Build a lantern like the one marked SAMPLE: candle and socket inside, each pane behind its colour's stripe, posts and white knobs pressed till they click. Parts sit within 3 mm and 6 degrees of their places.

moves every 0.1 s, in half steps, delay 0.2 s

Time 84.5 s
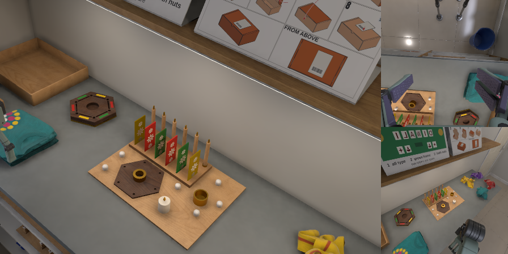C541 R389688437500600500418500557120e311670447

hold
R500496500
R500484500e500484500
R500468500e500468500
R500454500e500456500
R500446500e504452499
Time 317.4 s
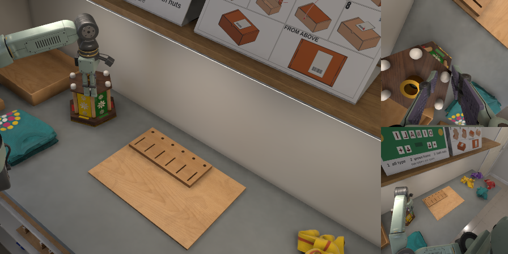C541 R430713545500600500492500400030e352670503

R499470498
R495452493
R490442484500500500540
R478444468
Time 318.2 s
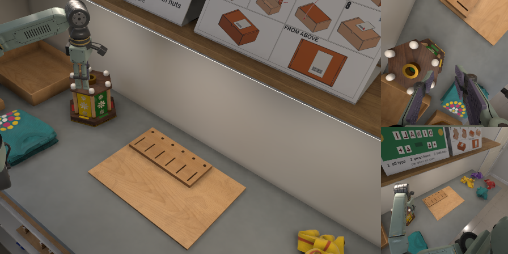C541 R425698536500600501492501400049e349663499

R450498424
R462498441
R476500462
R490502482
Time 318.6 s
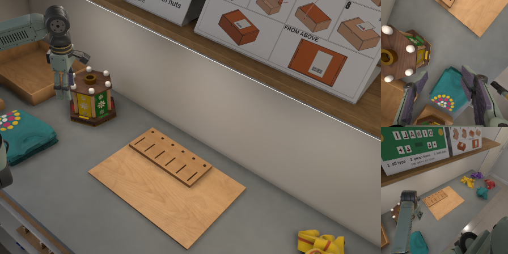C541 R414697520500600501492502400070e335663490

R495502493
hold
hold
hold
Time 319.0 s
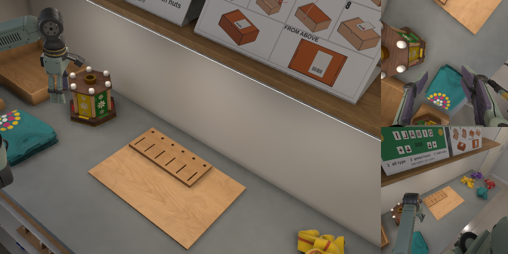C541 R412697516500600501492501400070e331663487

hold
hold
hold
hold
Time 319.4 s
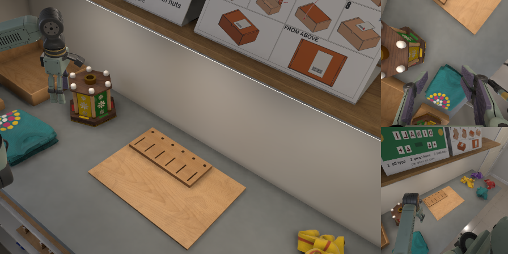C541 R412697516500600500492500400070e331663487

hold
hold
hold
hold
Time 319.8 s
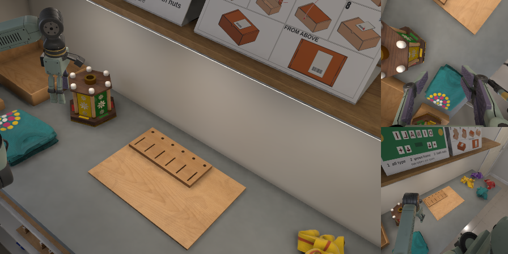C541 R412697516500600500492500400070e331663487

done
